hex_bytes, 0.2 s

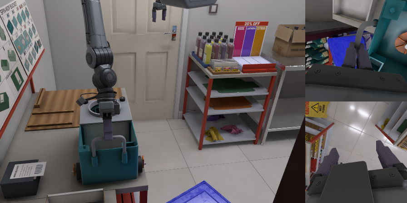R 64 407 2038, 0 100 0, 70 0 72, 94. L -134 563 760, 11 84 -54, -17 55 82, 10. Base. Camera 795, 2 48 88, 100 -4 0

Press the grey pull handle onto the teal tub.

800800800800800800000800822835800800800FFA800800800
